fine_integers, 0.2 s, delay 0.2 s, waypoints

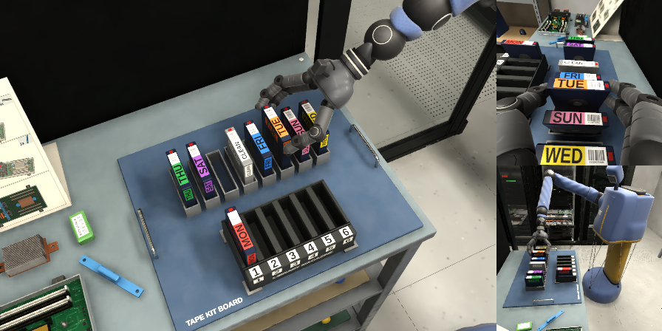R 790 279 127, 20 81 -55, 97 -23 0, 95, tips 0 -61 177, 15 57 178, -15 57 178. Base. Camera 322 666 900, 46 -30 -84, -60 -80 -4
78981,27926,12704,-18351,-14542,-9979,9539,0,-6056,17658,1517,5733,17789,-1517,5733,17826,0,0,0

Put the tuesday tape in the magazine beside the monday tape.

75770,30312,20704,-18244,-14635,-9975,8095,0,-2715,17203,1517,2948,17493,-1517,3051,17541,-11,-74,0
